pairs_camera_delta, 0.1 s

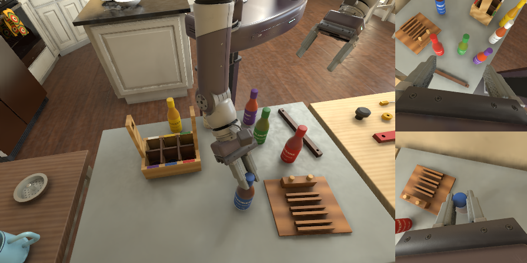R 126 120 479, 41 89 18, -83 45 -32, 25. L 351 -215 574, -49 79 38, -54 -61 58, 94. Base. Camera 614, -7 -65 -75

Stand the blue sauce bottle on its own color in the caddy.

R: position x=-25 y=-31 z=-11 rotation rx=-0.2 ry=+2.3 rz=+2.7 grip=-25 | L: position x=+0 y=-1 z=+0 rotation rx=-0.1 ry=+0.0 rz=+0.0 | base forward=+0 left=+0 turn_left=+0.0
